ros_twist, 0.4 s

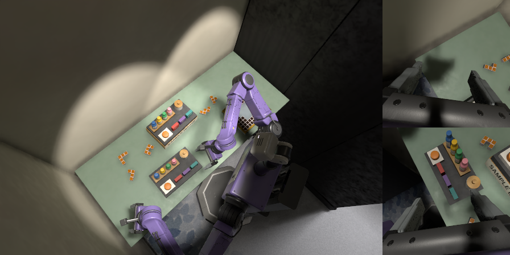R 314 57 223, 31 40 -86, 79 -61 0, 94. L 459 470 244, 43 25 -87, 50 -87 0, 94. Base. Camera 264 386 1444, 14 -34 -93, -87 -48 5

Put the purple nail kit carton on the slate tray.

right_twist: {linear: {x: -0.005, y: -0.004, z: 0.001}, angular: {x: 0.01, y: -0.01, z: -0.02}}
right_gripper: {position: 0.094}
left_twist: {linear: {x: 0.000, y: 0.000, z: 0.000}, angular: {x: 0.00, y: 0.00, z: 0.00}}
left_gripper: {position: 0.094}
cmd_vel: {linear: {x: 0.000, y: 0.000}, angular: {z: 0.000}}
